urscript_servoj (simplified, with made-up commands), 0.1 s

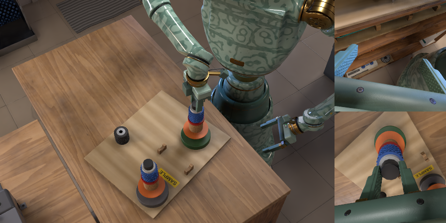R joints 121 6 -117 81 145 -87 128, 494 -12 1075, 1 -1 -100, 62 78 0, 31. L joints -15 49 -27 105 98 -32 110, 291 203 737, 35 -70 -63, -91 -42 -4, 110. Torso joints 353. Base. Camera 1275 353 2196, -51 -31 -80, -48 88 -4
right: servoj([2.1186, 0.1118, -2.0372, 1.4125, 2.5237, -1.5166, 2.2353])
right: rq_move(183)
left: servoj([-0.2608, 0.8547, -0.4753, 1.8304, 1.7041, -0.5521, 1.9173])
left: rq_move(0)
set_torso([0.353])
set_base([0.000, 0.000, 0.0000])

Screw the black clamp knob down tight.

right: servoj([2.0947, 0.1266, -2.0029, 1.4196, 2.4962, -1.5428, 2.1144])
right: rq_move(252)
set_base([0.000, 0.000, 0.0003])
